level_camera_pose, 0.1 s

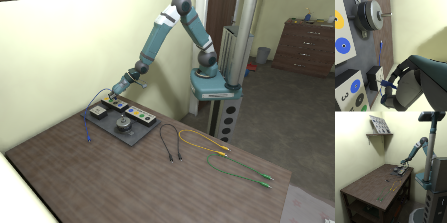R -319 550 882, -64 73 25, -45 -8 -89, 4, tips 17 29 106, 20 52 107, 6 45 66. Base. Camera 667, -1 60 80, 100 2 0
R420637470436573525455492411004t500500500i500500500m500500500 B500500500

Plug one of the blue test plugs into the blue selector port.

R422642474435571527456494410002t500501499i500497498
